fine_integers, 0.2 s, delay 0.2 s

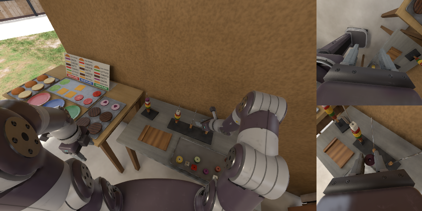R 501 -267 235, 64 29 -71, 42 -91 1, 31. L 245 310 382, 0 0 -100, 100 -9 0, 60. Base. Camera 21 1 908, 68 1 -73, 1 -100 0
50134,-26715,23483,-27064,-6048,-11101,3102,24484,31043,38203,-23196,-21145,46,5994,0,0,0

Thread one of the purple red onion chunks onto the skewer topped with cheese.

55779,-19351,28205,-26962,-6077,-11114,2756,24484,31040,38204,-23207,-21156,61,5994,-2,-14,5
